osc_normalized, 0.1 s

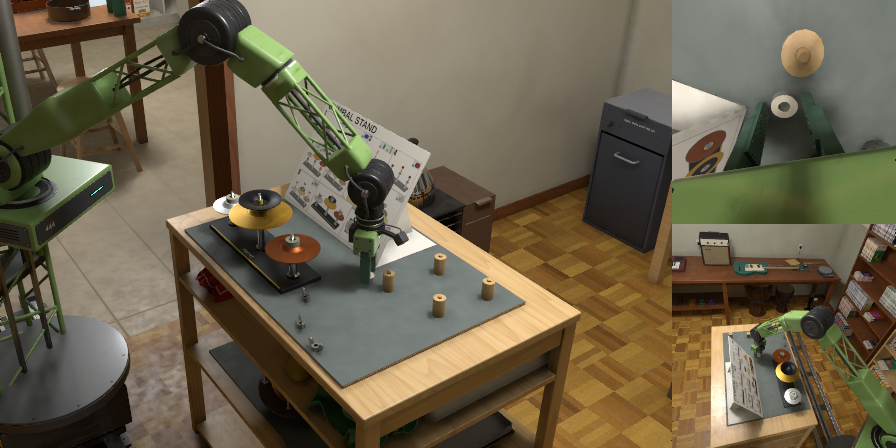R 986 27 779, 0 0 -100, 5 -100 0, 44. Base. Camera 1407 -1446 1805, -28 82 -50, 95 32 0

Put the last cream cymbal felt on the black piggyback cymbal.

[0.000, -0.002, -0.007, 0.000, 0.000, 0.000, 0.16, 0.000, 0.000, 0.000]
